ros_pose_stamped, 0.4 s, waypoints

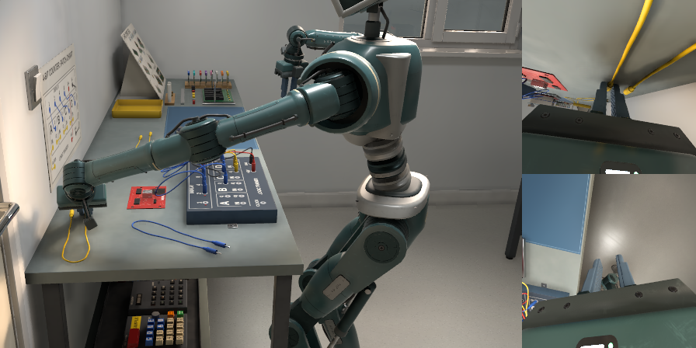R 387 -430 186, 13 -10 -99, -57 -82 1, 26. L 639 377 16, 42 -57 -70, 81 59 0, 9. Base. Camera -238 1402 628, 34 -87 -36, -93 -38 4
right_pose: {position: {x: 0.3871, y: -0.4301, z: 0.1860}, orientation: {x: 0.952, y: -0.296, z: 0.075, w: 0.027}}
right_gripper: {position: 0.0257}
left_pose: {position: {x: 0.6386, y: 0.3768, z: 0.0156}, orientation: {x: 0.416, y: 0.824, z: -0.175, w: 0.342}}
left_gripper: {position: 0.0093}
base: {forward: 0.0000, left: 0.0000, turn_left: 0.000}

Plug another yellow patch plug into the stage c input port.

right_pose: {position: {x: 0.3871, y: -0.4301, z: 0.1859}, orientation: {x: 0.952, y: -0.296, z: 0.075, w: 0.027}}
left_pose: {position: {x: 0.6175, y: 0.3561, z: 0.1050}, orientation: {x: 0.479, y: 0.811, z: -0.172, w: 0.289}}
left_gripper: {position: 0.0003}
base: {forward: -0.0001, left: 0.0000, turn_left: 0.000}
